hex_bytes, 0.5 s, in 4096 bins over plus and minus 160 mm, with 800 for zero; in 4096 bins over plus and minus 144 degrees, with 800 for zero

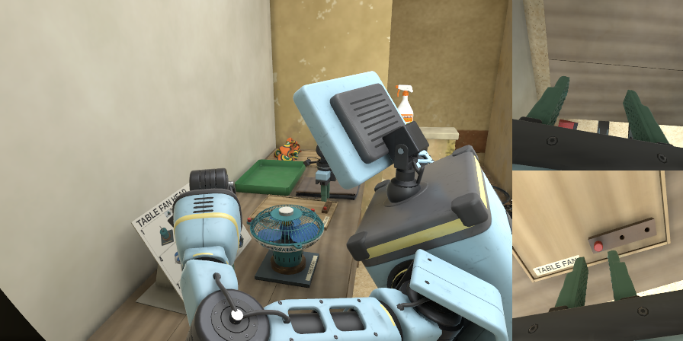R 244 613 1362, 0 100 0, 46 0 89, 26. L -104 469 658, 1 100 0, 45 0 89, 66. Base. Camera 692, -2 33 94, 100 6 0

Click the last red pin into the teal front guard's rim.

7EF8118AA801803800C44800800800800800800663800800800
